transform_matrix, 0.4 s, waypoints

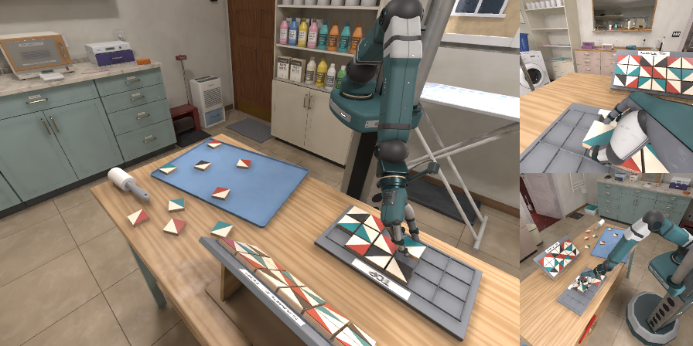R 205 652 63, -36 53 -77, 83 56 -1, 28, tips 15 16 124, 15 74 125, 6 45 63. Base. Camera 615 986 554, -12 -81 -58, -99 15 -1
matrix: -0.426 0.830 -0.360 0.205 0.641 0.558 0.527 0.652 0.638 -0.006 -0.770 0.063; gripper: 0.028; thumb: 0.015 0.016 0.124; index: 0.015 0.074 0.125; middle: 0.006 0.045 0.063
base: 0.000 0.000 0.000

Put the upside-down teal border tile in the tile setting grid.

matrix: -0.466 0.795 -0.388 0.174 0.611 0.607 0.509 0.695 0.640 0.000 -0.769 0.052; gripper: 0.013; thumb: 0.017 0.030 0.122; index: 0.016 0.062 0.123
